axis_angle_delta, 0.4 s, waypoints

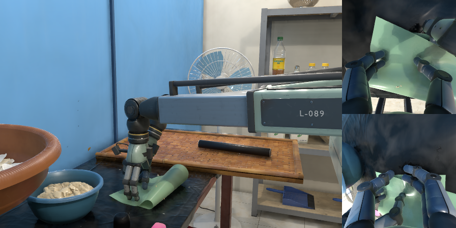R 731 -62 23, 29 45 -84, -21 -83 -52, 17, tips 0 -19 146, 12 18 146, -12 14 146. L 670 -4 17, 0 1 -100, 2 -100 -1, 62, tips 0 41 145, 12 -38 147, -12 -38 146. Camera 256 807 415, 35 -92 -18, -93 -36 0

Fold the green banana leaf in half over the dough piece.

right position: 0.0 0.3 -0.3; rotation: 0.10 0.95 -0.29 0.4; gripper: 2.8; thumb: 0.0 0.0 0.0; index: 0.0 0.0 0.0; middle: 0.0 2.1 0.4
left position: 0.2 0.4 -0.4; rotation: 0.93 0.04 0.38 0.8; gripper: 6.3; thumb: 0.0 0.0 0.0; index: 0.0 0.0 0.0; middle: 0.0 -0.2 0.0
